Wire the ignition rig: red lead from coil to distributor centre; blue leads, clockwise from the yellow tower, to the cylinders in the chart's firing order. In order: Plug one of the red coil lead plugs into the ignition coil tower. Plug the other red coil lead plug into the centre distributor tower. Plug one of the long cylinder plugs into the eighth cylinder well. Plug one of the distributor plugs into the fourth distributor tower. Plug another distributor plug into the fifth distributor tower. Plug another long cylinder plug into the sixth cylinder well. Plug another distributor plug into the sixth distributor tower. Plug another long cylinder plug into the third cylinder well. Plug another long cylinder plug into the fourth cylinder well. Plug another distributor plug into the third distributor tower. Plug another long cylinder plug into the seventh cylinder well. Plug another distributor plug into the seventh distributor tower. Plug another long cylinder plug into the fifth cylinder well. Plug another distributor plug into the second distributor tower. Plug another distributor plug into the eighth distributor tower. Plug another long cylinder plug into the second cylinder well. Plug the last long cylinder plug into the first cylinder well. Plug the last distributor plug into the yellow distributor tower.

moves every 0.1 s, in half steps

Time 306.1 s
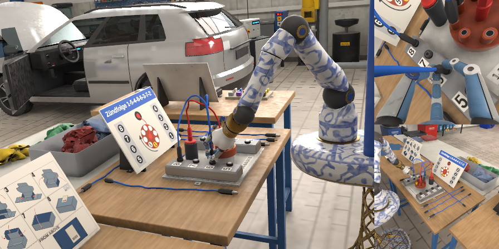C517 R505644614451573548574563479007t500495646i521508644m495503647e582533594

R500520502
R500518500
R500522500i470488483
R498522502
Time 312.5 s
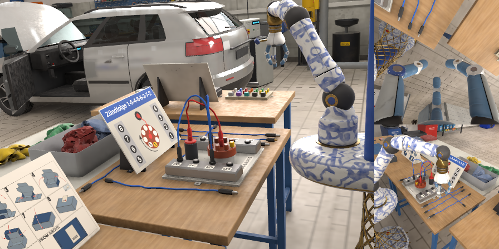C517 R598582731502600508539492592042t500471646i525515646m475515646e598528645

B496546501
B496549500
B496549500
B496547501
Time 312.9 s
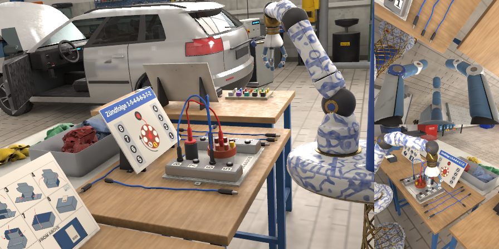C517 R591582712502600508539492592042t500471646i525515646m475515646e591528626

B497542501
B498535501
B498527501
B498517500
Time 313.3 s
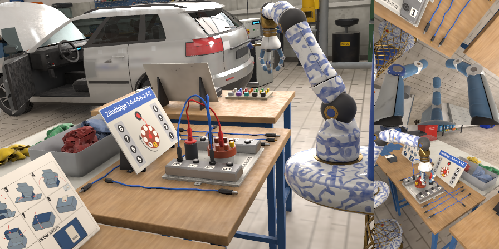C517 R585582697502600508538492592042t500471646i525515646m475515646e586528611

B499508500
hold
hold
hold
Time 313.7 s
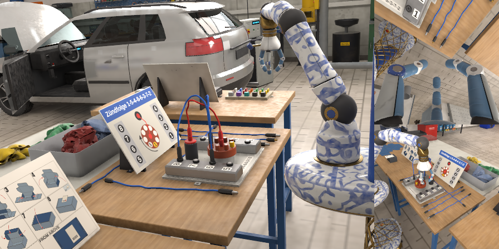C517 R585582695502600508538492592042t500471646i525515646m475515646e585528609

hold
hold
R500520502
R500544504
R497576512
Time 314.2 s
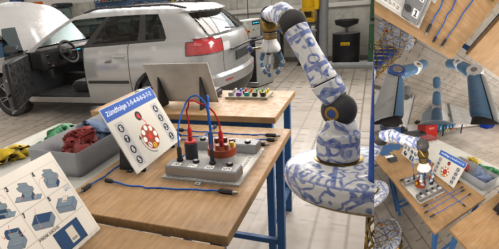C517 R585587696502600508538492592042t500471646i525515646m475515646e585528609

R497604518
R497622522
R497628520
R499630514
